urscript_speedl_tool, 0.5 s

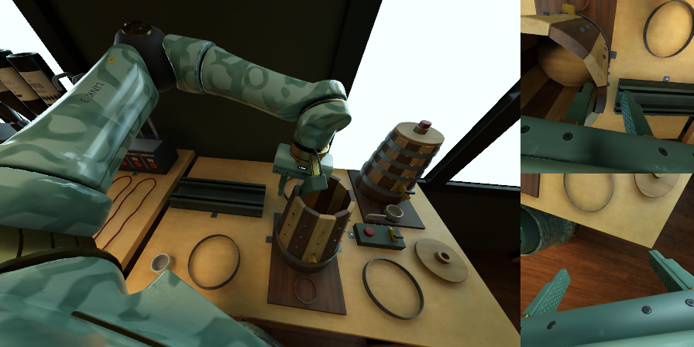R 457 303 6, 1 100 1, 91 -1 42, 110. L 76 334 266, -10 99 1, -97 -10 24, 40. Base. Head 29 45. Camera 593, 0 71 70, 100 0 0

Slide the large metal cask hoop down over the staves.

speedl(in_tool([0.000, 0.000, 0.000, 0.00, 0.00, 0.00]), a=5) # right
rq_move(0) # right
speedl(in_tool([-0.018, 0.015, -0.042, 0.00, -0.03, 0.24]), a=5) # left
rq_move(162) # left
set_base([0.000, 0.000, 0.000])
set_head([0.00, 0.00])
